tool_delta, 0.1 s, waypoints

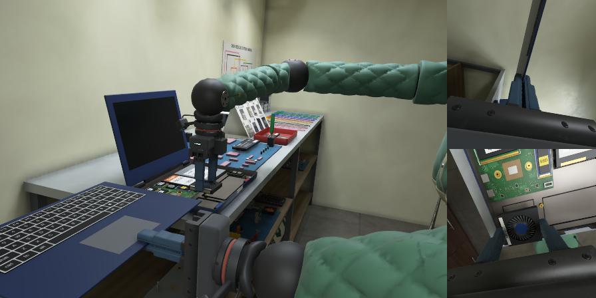R -28 276 798, 0 100 0, 37 0 93, 63. L -99 254 456, -93 0 37, 0 -100 0, 3. Base. Camera 343, 1 23 97, 100 -6 0

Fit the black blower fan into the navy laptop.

R499500520500500500490 L501500501499500501497 B500500500
